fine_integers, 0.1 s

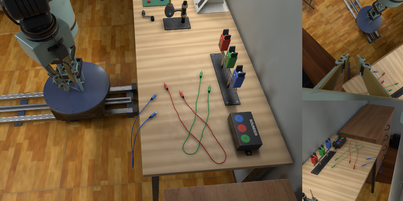R 610 246 264, -9 -2 -100, -74 67 5, 28. Camera 1164 513 920, -56 2 -82, 6 100 -2
61023,24617,26442,12464,-27824,-220,2845

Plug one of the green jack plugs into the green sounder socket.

59638,28779,25442,14608,-26711,-584,2845
